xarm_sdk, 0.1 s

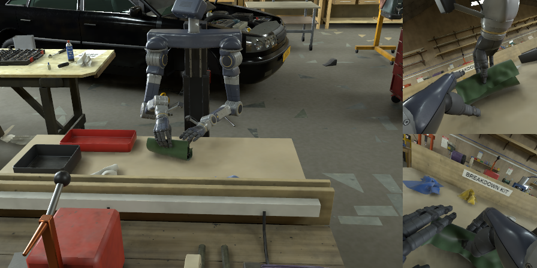R 587 -87 889, 29 27 -92, 96 -9 27, 8, tips 15 26 125, 20 52 126, 3 45 125, -12 49 120, -27 50 109. L 536 -22 855, 61 -44 -66, -70 10 -71, 96, tips 17 -19 127, 25 -136 106, 4 -147 108, -17 -139 103, -36 -121 89. Base. Camera 2276 159 1744, -90 -5 -43, -5 100 -1
right.set_servo_cartesian([587.1, -86.8, 889.5, 163.4, -16.4, 89.6])
right.set_gripper_position(67)
right.move_thumb(15.0, 26.0, 124.9)
right.move_index(20.1, 51.9, 126.1)
right.move_middle(3.3, 45.3, 124.7)
right.move_ring(-12.5, 48.6, 120.2)
right.move_little(-27.1, 49.8, 109.4)
left.set_servo_cartesian([536.2, -22.1, 854.6, -132.8, -14.2, -112.6])
left.set_gripper_position(850)
left.move_thumb(17.3, -19.1, 127.1)
left.move_index(24.9, -135.5, 105.9)
left.move_middle(4.3, -147.0, 108.2)
left.move_ring(-16.9, -139.2, 103.0)
left.move_little(-36.3, -120.5, 88.8)
base.move(0.0, 0.0, 0.0)

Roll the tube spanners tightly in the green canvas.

right.set_servo_cartesian([586.9, -86.9, 890.7, 163.5, -16.6, 89.5])
right.set_gripper_position(3)
right.move_thumb(17.3, 50.4, 117.6)
right.move_index(19.4, 36.1, 119.8)
right.move_middle(4.2, 41.4, 122.5)
right.move_ring(-12.4, 49.0, 120.9)
right.move_little(-27.3, 49.8, 109.0)
left.set_servo_cartesian([536.1, -22.2, 853.6, -132.9, -14.2, -112.6])
left.set_gripper_position(846)
left.move_thumb(17.8, -15.0, 126.9)
left.move_index(25.0, -136.7, 104.8)
left.move_middle(4.3, -147.1, 108.8)
left.move_ring(-16.8, -139.3, 102.9)
left.move_little(-37.1, -122.8, 85.6)
